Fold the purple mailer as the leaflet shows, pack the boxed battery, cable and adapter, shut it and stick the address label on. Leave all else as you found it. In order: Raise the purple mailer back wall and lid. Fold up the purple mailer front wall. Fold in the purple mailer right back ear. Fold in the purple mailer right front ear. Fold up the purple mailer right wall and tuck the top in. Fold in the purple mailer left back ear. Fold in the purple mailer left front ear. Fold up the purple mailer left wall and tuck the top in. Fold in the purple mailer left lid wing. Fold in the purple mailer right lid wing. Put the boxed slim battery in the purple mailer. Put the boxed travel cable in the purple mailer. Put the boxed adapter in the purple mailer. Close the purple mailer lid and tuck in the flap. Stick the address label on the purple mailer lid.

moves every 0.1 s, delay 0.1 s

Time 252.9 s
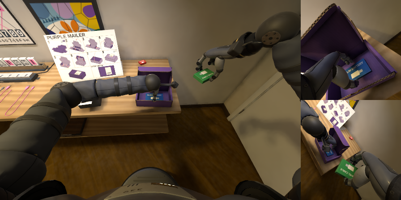C552 R558575342500600500449500586046t515516624i524577625m506577625r490543556l478542551e624567278 L505626360500600500498500400061t515491625i524416625m506413625r490457556l478459551e427572312 E500552

L500476491r500501505l501501504
L499482481m500501500r500501503l501502504
L499487471r500499505l500501504
L500493462l500501504e495499499
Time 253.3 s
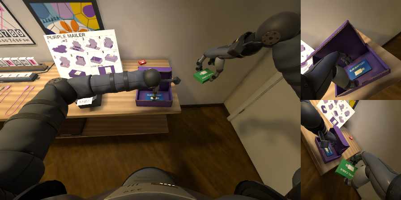C552 R558575342500600500449500586046t515516624i524577625m506577625r490543556l478542551e624567278 L505618354500600500499500400061t515491625i524416625m506415625r490459561l479461555e425570312 E500552

L499497457l500499503e497500499
L497497457r500500502l501500502
L494496460500500500500
L484492472502502500500r500501501
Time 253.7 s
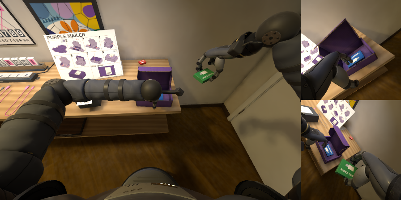C552 R558575342500600500449500586046t515516624i524577625m506577625r490543556l478542551e624567278 L504615334501600501499501400061t515491625i524416625m506415625r490459565l479461560e422571311 E500552

L472487486503503500500r500501501
L462481499505504500500e457484488
L455478507506505499500
L453477509506505499500
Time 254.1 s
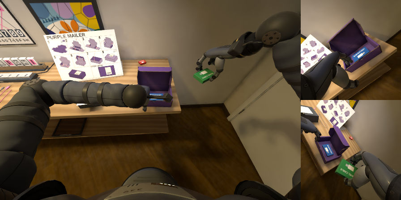C552 R558575342500600500449500586046t515516624i524577625m506577625r490543556l478542551e624567278 L489608332502600509493509401061t515491625i524416625m506415625r490460566l479461560e405566305 E500552

L453477509506505499500
L453477509506506499500
L453477509506506499500e451481456
L453476509507505499500
